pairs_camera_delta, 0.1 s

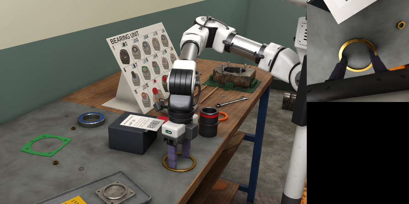R 71 157 935, 0 93 37, 58 -30 75, 56. Base. Camera 1360, 0 -93 -38

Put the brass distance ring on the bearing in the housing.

position x=+0 y=+0 z=+0 rotation rx=+0.0 ry=+0.0 rz=+0.1 grip=+9 | base forward=+0 left=+0 turn_left=+0.0
